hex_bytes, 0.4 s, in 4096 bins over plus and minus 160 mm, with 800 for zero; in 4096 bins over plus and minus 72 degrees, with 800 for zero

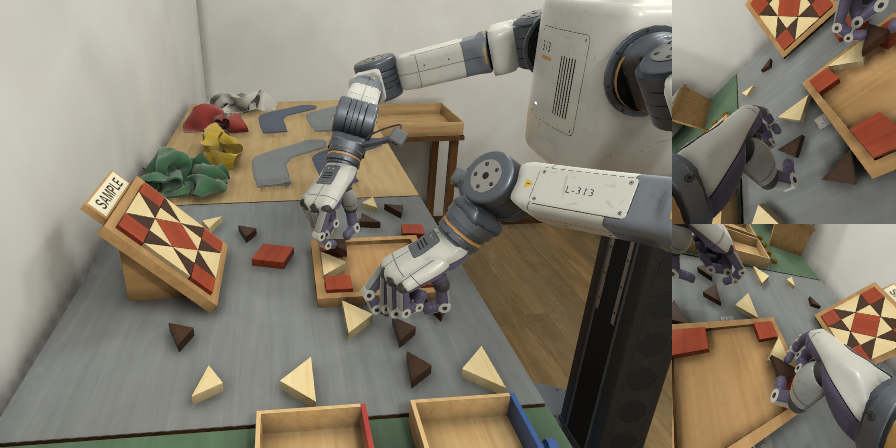R 4 436 836, 14 98 -11, -64 0 -77, 14, tips 18 27 107, 17 66 108, 6 45 63, -10 42 56, -22 42 51. L 96 443 634, 0 100 1, 100 0 10, 27, tips 16 -18 107, 16 -76 107, 6 -44 74, -10 -40 66, -22 -39 59. Camera 475, 0 43 90, 100 0 0

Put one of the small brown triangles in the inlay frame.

8017FE81180080A7F9FFF8008008008008008008008008008008008008008008007FF80581A800800800BAE8057D27F9807820800800800800800800800800800800
